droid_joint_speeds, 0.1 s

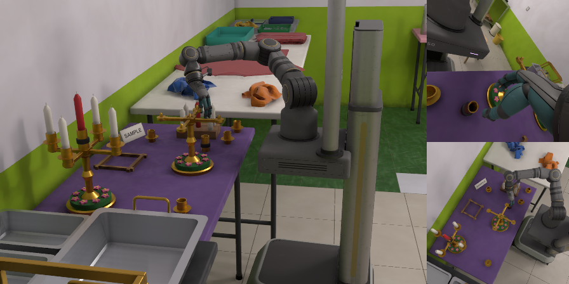R joints -119 -68 -87 98 -31 90 -90, 399 44 870, -1 0 -100, -59 80 1, 51, tips 13 8 105, 20 71 106, 5 71 105. Torso joints 427. Camera -139 1783 1460, 26 -89 -36, -96 -27 -4

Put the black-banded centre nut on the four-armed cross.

[-0.03, -0.11, -0.34, 0.13, -0.14, -0.30, -0.18, 0.37, 0.000, 0.000, 0.000, 0.000, 0.000, 0.000, 0.000, 0.000, 0.000, -0.002]
